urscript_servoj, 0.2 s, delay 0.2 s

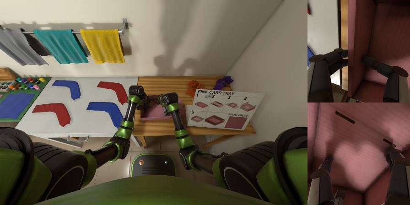R joints -17 5 106 12 -74 162, 525 -66 16, 0 -1 -100, -82 -58 0, 126, tips 0 -75 146, 12 74 146, -12 74 146. L joints -14 13 99 25 -102 115, 518 97 20, -1 24 -97, 6 -97 -24, 15, tips 0 15 125, 12 -17 129, -12 -17 129. Torso joints 557. Base. Head 0 57. Camera 100 0 769, 54 0 -84, 0 -100 0
servoj([-0.2896, 0.0906, 1.8555, 0.2121, -1.2837, 2.8230]) # right
rq_move(0) # right
set_thumb([0.000, -0.075, 0.146]) # right
set_index([0.012, 0.074, 0.146]) # right
set_middle([-0.012, 0.074, 0.146]) # right
servoj([-0.2461, 0.2208, 1.7314, 0.4398, -1.7844, 2.0090]) # left
rq_move(226) # left
set_thumb([0.000, 0.015, 0.125]) # left
set_index([0.012, -0.017, 0.129]) # left
set_middle([-0.012, -0.017, 0.129]) # left
set_torso([0.557])
set_base([0.000, 0.000, 0.0000])
set_head([-0.0008, 1.0017])

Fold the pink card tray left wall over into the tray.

servoj([-0.2909, 0.0946, 1.8290, 0.2073, -1.2857, 2.8217]) # right
rq_move(19) # right
set_thumb([0.000, -0.071, 0.147]) # right
set_index([0.012, 0.072, 0.147]) # right
set_middle([-0.012, 0.071, 0.148]) # right
servoj([-0.2240, 0.2129, 1.7432, 0.4876, -1.7781, 2.0017]) # left
rq_move(255) # left
set_thumb([0.000, 0.002, 0.118]) # left
set_index([0.012, -0.008, 0.126]) # left
set_middle([-0.012, -0.008, 0.126]) # left
set_base([0.000, 0.000, -0.0001])
